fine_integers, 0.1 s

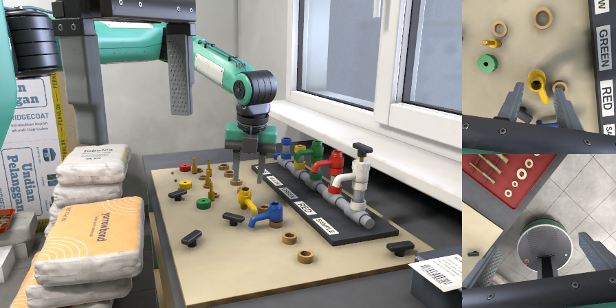R 557 -38 344, 0 0 -100, 0 -100 0, 110. L 435 490 97, -12 9 -99, 94 32 -8, 43. Base. Camera 760 -305 403, -40 87 -28, 91 41 -2
55718,-3826,34436,31398,0,-30,11000,43535,49037,9680,-17483,-24252,-95,4293,0,0,0

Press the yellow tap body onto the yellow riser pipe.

55739,-3836,34396,31392,-4,-51,11000,43422,48886,9350,-14132,-26368,-476,4293,4,1,0
